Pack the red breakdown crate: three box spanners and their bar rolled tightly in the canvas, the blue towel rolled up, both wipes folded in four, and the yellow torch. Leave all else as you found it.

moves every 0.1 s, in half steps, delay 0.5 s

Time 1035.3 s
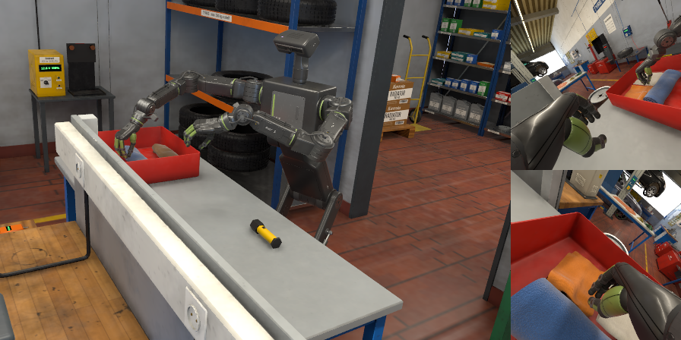C521 R380689757503600494426498432003t515538624i522556626m504556625r488556622l472557609e436622839 L460649690462591517592537509032t515476624i521430625m504430625r487429621l473427609e573639680

R498460504498500507500t500494500i500506500m500505500r500505500l500506500
R499462506499500506500t500495500m500505500r500504500l500505500
R499460506498500507500t500494500i500505500m500505500r500505500l500505500
R500462503498500507500
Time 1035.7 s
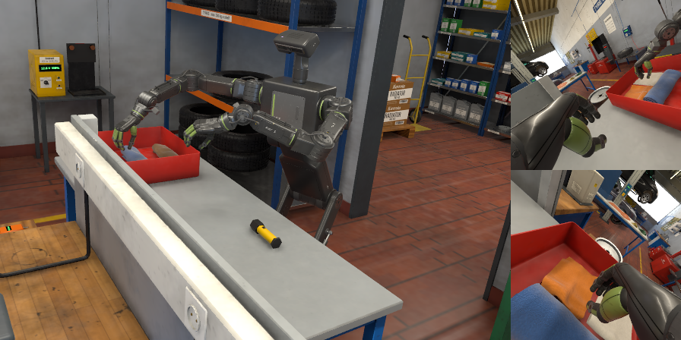C521 R379681758498600492427493433018t515530624i521563625m504564625r488564621l472566609e437621842 L460649690462591517592537509032t515476624i521430625m504430625r487429621l473427609e573639680

R501474502m500502500
hold
hold
hold
